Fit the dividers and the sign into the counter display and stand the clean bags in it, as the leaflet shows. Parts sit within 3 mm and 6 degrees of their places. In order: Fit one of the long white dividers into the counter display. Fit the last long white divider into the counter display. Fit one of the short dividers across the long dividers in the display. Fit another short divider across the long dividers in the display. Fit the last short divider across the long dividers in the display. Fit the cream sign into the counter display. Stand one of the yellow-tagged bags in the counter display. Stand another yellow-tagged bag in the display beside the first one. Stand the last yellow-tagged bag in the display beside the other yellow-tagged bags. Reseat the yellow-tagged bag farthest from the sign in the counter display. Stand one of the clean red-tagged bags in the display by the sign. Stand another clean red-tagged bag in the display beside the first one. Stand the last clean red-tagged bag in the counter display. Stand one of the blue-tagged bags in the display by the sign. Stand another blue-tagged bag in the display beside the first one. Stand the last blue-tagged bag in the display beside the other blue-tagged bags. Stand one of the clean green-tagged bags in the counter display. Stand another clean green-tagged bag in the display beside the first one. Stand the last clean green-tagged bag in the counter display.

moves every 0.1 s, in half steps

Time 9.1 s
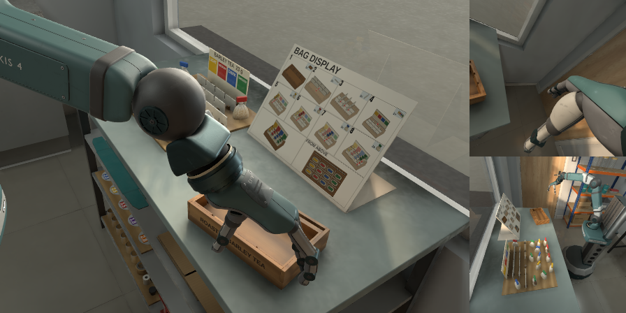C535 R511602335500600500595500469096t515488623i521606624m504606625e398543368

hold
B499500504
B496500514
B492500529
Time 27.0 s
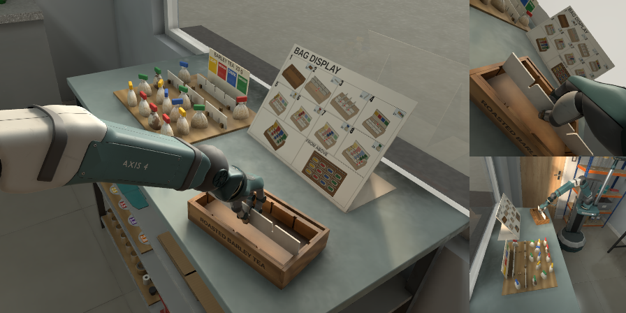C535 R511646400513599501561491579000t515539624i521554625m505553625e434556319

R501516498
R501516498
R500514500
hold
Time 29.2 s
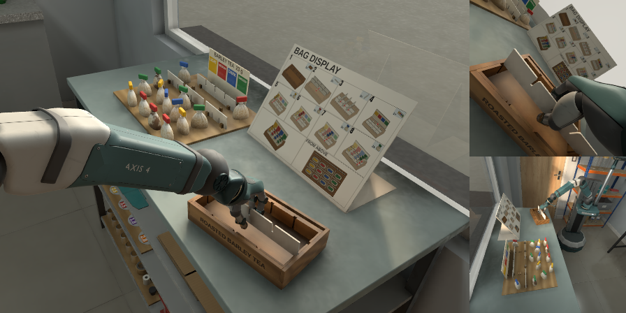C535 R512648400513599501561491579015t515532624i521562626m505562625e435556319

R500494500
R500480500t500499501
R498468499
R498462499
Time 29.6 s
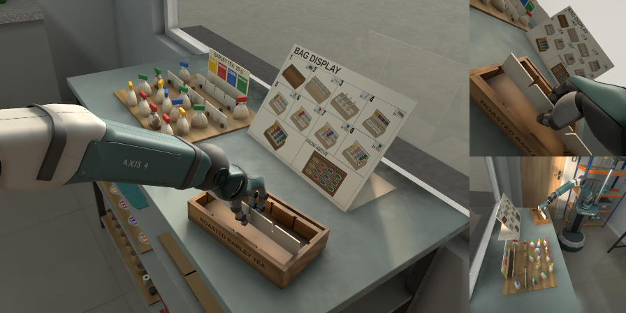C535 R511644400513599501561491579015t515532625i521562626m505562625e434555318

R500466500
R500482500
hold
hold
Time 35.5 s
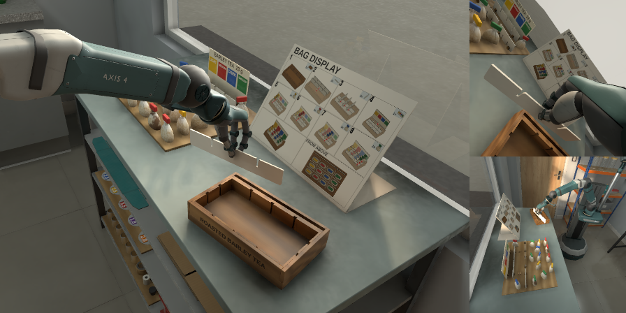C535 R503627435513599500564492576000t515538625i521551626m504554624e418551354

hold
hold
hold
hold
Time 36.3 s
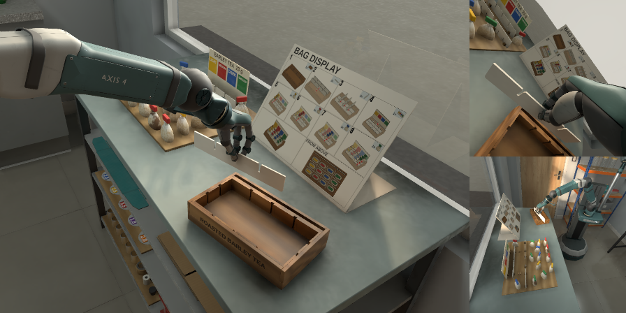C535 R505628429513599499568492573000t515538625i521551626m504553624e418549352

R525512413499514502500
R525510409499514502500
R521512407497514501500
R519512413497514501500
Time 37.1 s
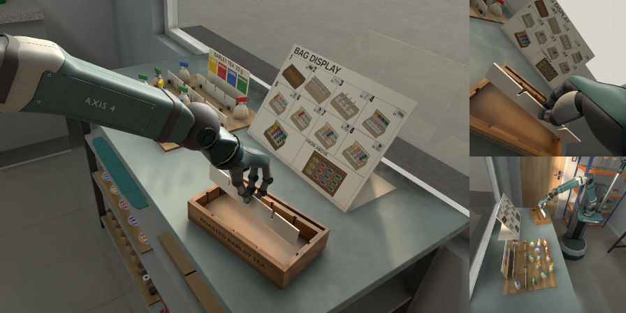C535 R512632400511599496579494561000t515538625i521551626m504553624e416544341

hold
R501500498
hold
R500500500500500500500
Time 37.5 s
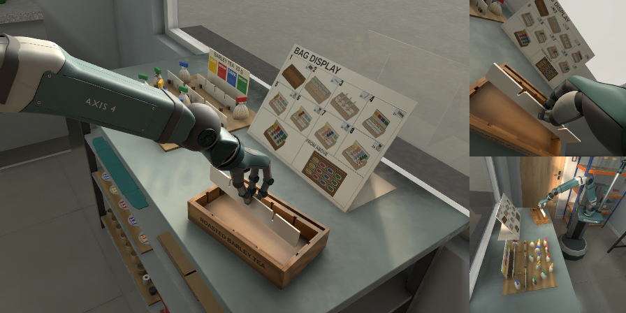C535 R512632400511599496579494561000t515538625i521551626m504553624e416544341

R500506500499498497500
R500520500496492494500
R497530501493490495500
R497530501493492495500
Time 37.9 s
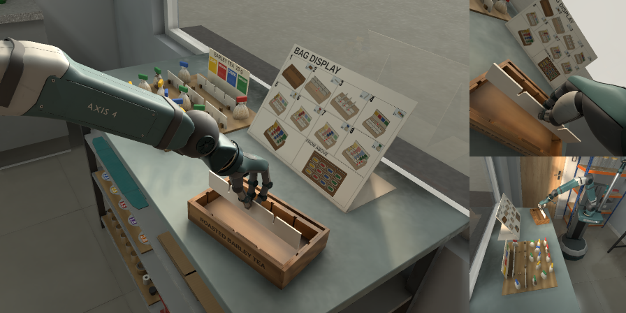C535 R512635400514599494577493564000t515538625i521551626m504553624e417545342

R497526501497494497500
R497522501
R499516502
R499512502
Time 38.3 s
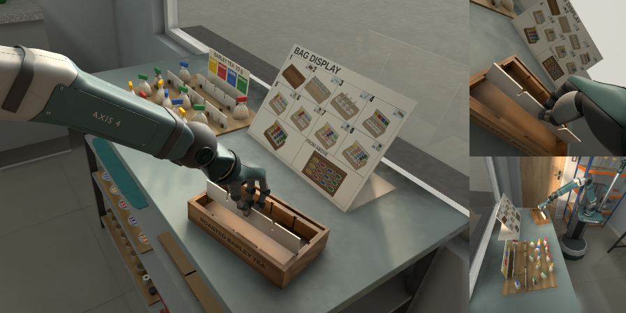C535 R512640400516599493574493566000t515538625i521551626m504553624e419546343

R500508500
R500504500
hold
hold
R500502500
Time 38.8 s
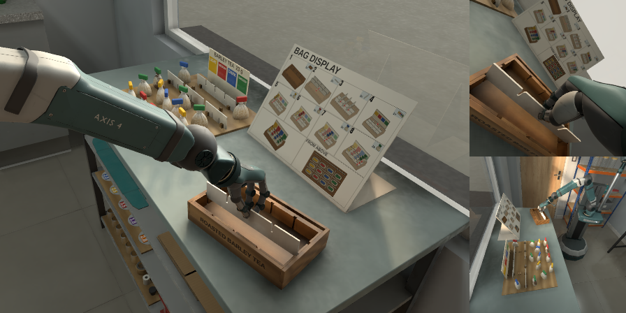C535 R512641400515599493574493566000t515538625i521551626m504553624e419546343

R500508500
R500512500
R501512498
R499510497
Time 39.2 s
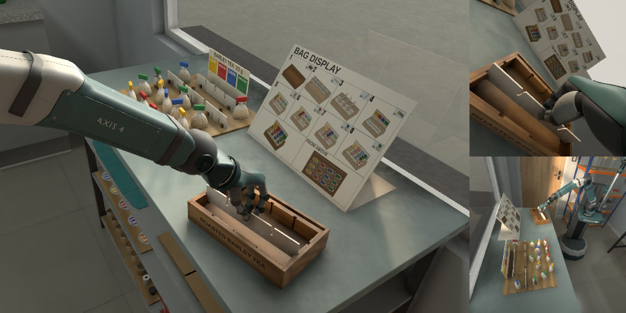C535 R512644400515599493574493566000t515538625i521551626m504553624e420547344

R498510499
R500512500
R500512500
R501510498
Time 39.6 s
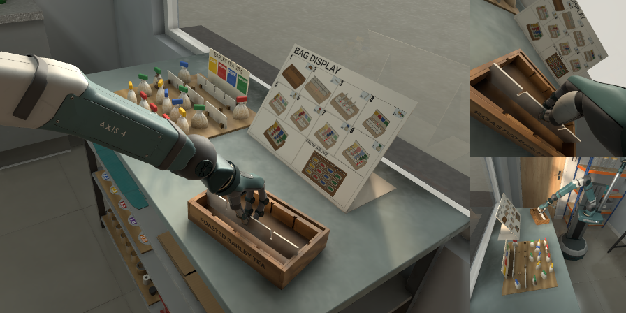C535 R512646400515599493574493566000t515538625i521551626m504553624e421548344

R500510500
R500512500
hold
hold
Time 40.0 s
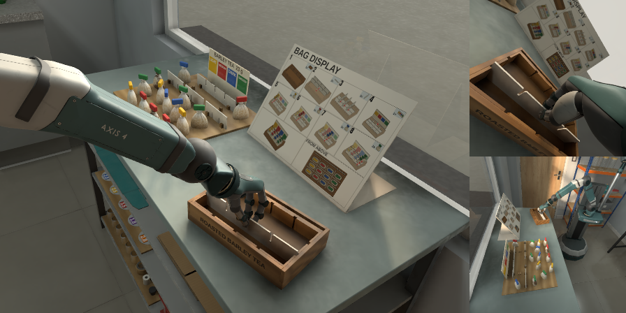C535 R512648400516598493574493566000t515538625i521551626m504553624e422548345

hold
Rt503508498i501500500
Rt501503499i500499500m500499499
Rt500499500i500501500m500501500
Rt500497500i500503501m500503500
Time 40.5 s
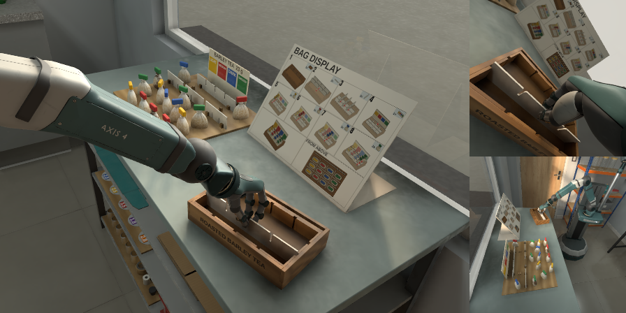C535 R512648400516598493574493566001t515537625i521551626m504554624e422548345

Rt500495500i500505501m500505501
Rt500493500i500514500m500508501
Rt500495500i500515500m500505501
Rt500498500i500511500
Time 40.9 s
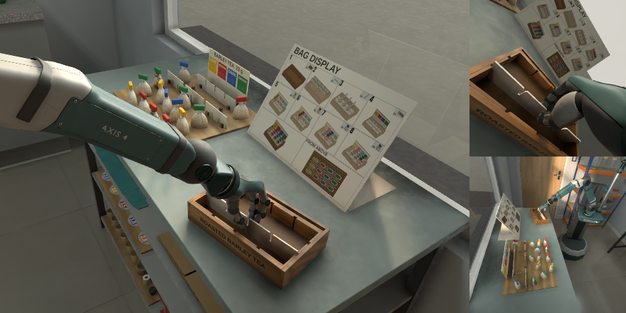C535 R512648400515599493574493566015t515531625i521561626m504561625e422548345

Ri500502499m500501500
Rt500501500i500497499
R500498500
R500486500
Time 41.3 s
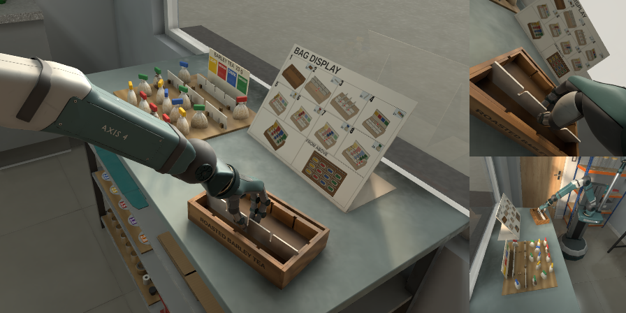C535 R512648400515599493574493566016t515531625i521562625m504562625e422548345

R502468501t500499500i500501500m500502500
R504456506503502499500
R506454516507504499500
R511464535516510498500
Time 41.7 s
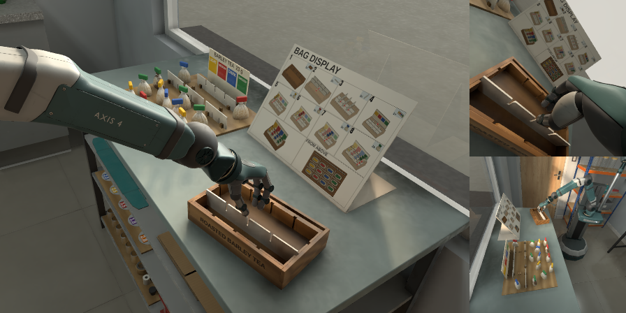C535 R513639403516599496576490564018t515530625i521563626m504563625e419546343

R517474553525516497500
R520480562529516497500
R518480562529516497500
R512486548525512497500
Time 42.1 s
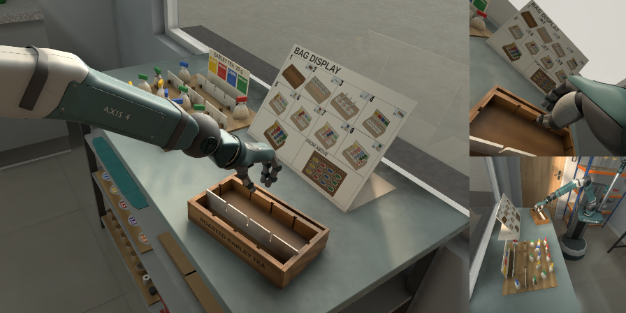C535 R517634416518597514583477552018t515530625i521563626m504563625e421548346

R508492534518508499500
R503494519509504499500
hold
R499500502
hold
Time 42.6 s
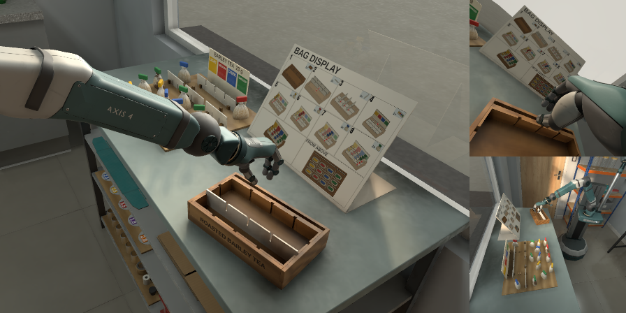C535 R518633419519596520584474548018t515530625i521563626m504563625e421549348

hold
B504500500
B511500499
B519500499
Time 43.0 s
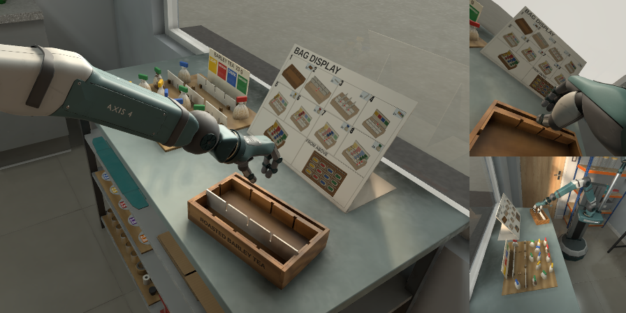C535 R517633422519596520584474548018t515530625i521563626m504563625e421549350

B527500499
B535500500
B542500499
B548500499
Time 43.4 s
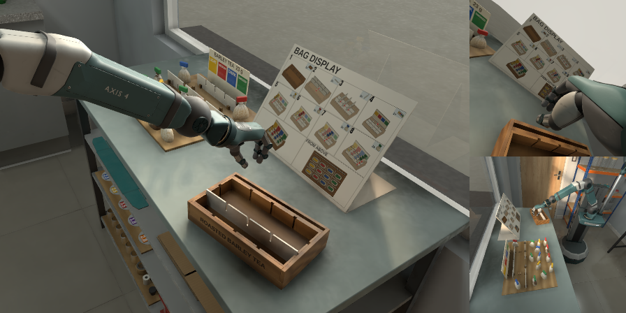C535 R512633437519596520584474548018t515530625i521563626m504563625e416549363

B554500499
B560500499
B564500499
B568500499
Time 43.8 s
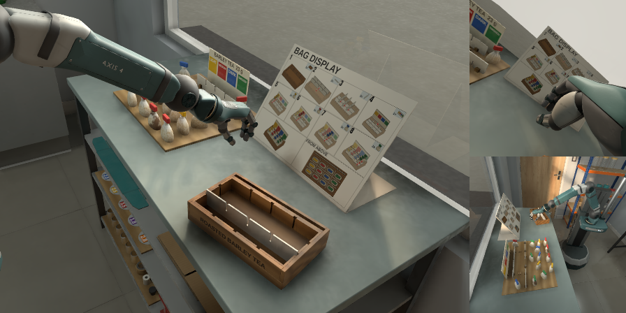C535 R505633462519596520584474548018t515530625i521563626m504563625e409549387

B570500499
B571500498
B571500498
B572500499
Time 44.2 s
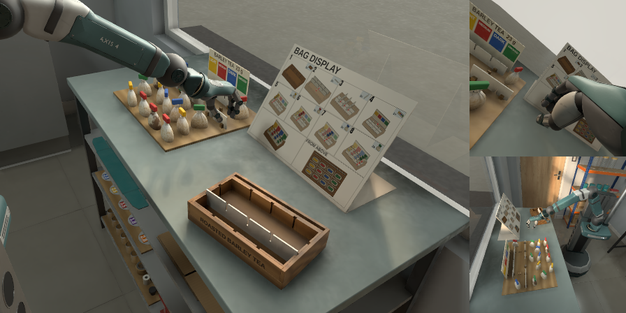C535 R497633487519596520584474547018t515530625i521563626m504563625e400549416

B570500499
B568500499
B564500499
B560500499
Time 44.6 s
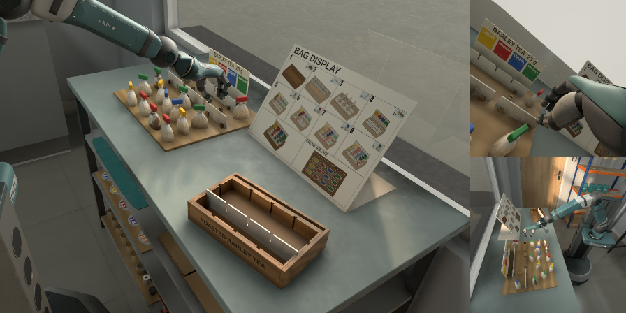C535 R488634518519596519584474547018t515530625i521563626m504563625e391549444

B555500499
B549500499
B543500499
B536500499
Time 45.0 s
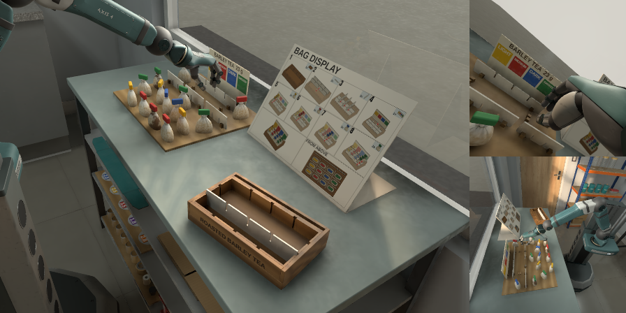C535 R482634537519596519584474547018t515530625i521563626m504563625e385549465

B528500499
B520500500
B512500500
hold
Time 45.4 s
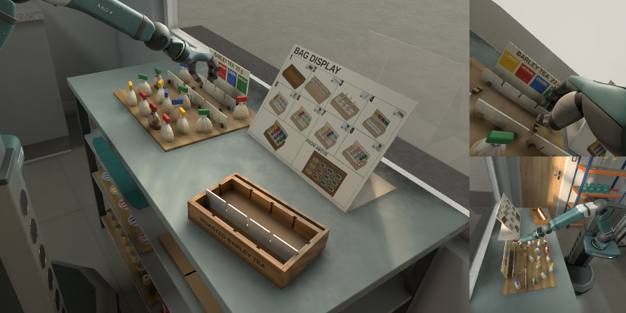C535 R480634544519596519584474547018t515530625i521563626m504563625e382549474

hold
R506502511500498500500 B500500500
R511508531
R519514553500494500500
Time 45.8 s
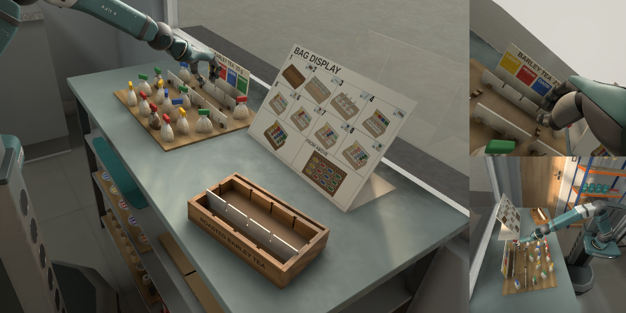C535 R482635548519596519584474548018t515530625i521563626m504563625e384551476

R526514567500494500500
R526516574500492500500
R522518572501492498500
R516512554
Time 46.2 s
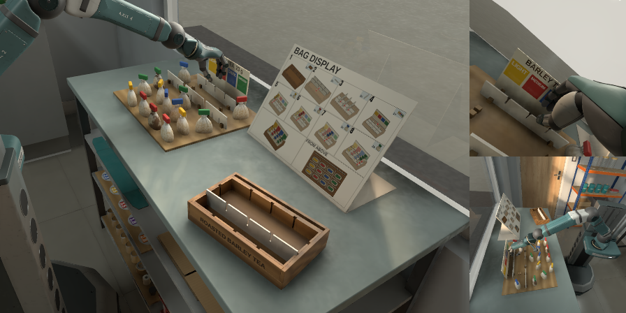C535 R487638563518596520581474553018t515530625i521563626m504563625e391561484

R511508537
R505502519501498498500
hold
hold
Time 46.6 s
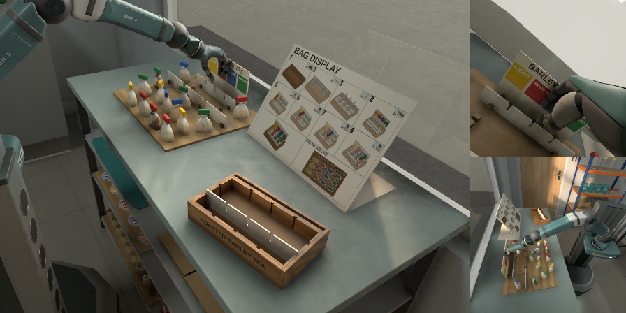C535 R488639566518596520580474554018t515530625i521563626m504563625e393564487

R498500499
R498502499
R498512499
R498526499
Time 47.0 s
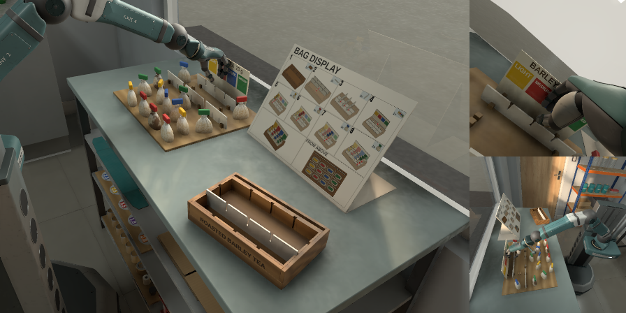C535 R488640566518596521580473554018t515530625i521563626m504563625e393564487

R498542499
R498548499
R498542499
R498530499
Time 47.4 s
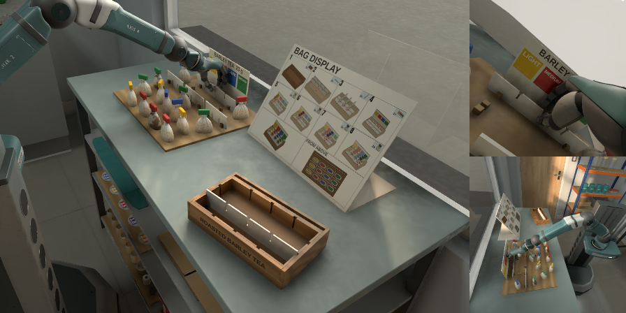C535 R487650566518596521580474554018t515530625i521563626m504563625e395567488

R498516499
hold
hold
Rt501507500i500494500m500496500
hold
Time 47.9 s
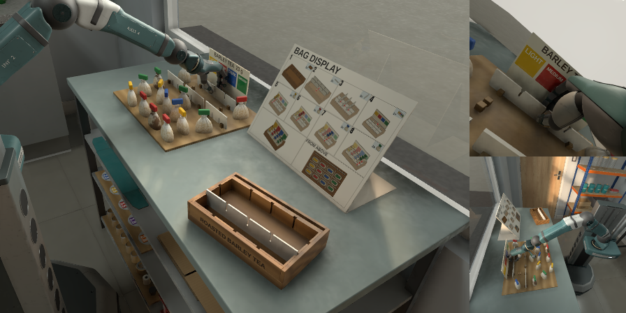C535 R487651566518596521580473554017t515531625i521563626m504563625e395568488

Ri500494500m500495500
Rt500506499i500494499m500495500
Rt500506500i500494500m500495500
Ri500494500m500495500
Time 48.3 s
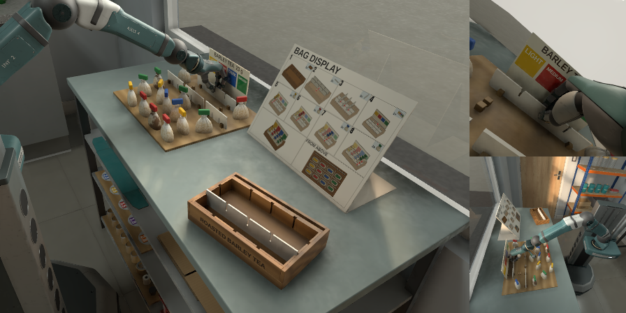C535 R487651566518596521580473554002t515539625i521555626m504557625e395568488

Rt500499500i501500500m500495500
Ri500501499m500497500
Rt500507497i500495498m500500499
Rt500512497i499493498m500500499
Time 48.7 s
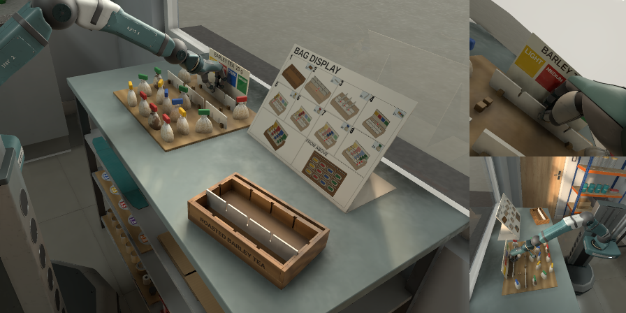C535 R487651566518596521580473554001t515538625i521554625m504554626e395568488

Rt500511497
Rt501509498m500498499
hold
Ri500493498
hold
R502498501
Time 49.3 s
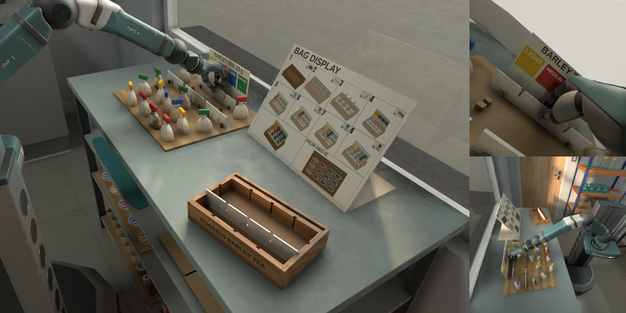C535 R487651566518596521580474554000t515540625i522554626m504555625e395568488

R503482499
R501464498
R498446499
R494438504
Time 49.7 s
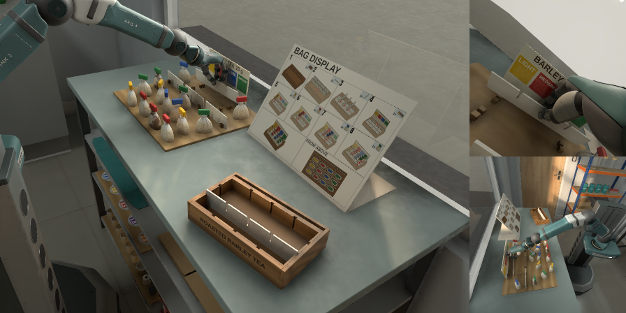C535 R487642566518596521580473554000t515540625i522553626m504555625e393565487

R480428518497494501500
R465420531493490501500
R455416540492488503500
R454422537492488503500
